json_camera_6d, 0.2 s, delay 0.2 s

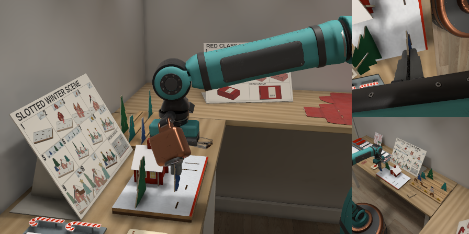R 1 126 939, 4 94 33, 98 3 -20, 3. Base. Camera 548, 0 -94 -33
{"arm": {"position": [0.001, 0.126, 0.939], "rotation": [0.199, -0.329, 0.923, 0.979, 0.029, -0.201], "gripper": 0.003}, "base": [0.000, 0.000, 0.000]}

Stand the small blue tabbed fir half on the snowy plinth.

{"arm": {"position": [0.002, 0.160, 0.943], "rotation": [0.200, -0.321, 0.926, 0.979, 0.030, -0.201], "gripper": 0.000}, "base": [0.000, 0.000, 0.000]}
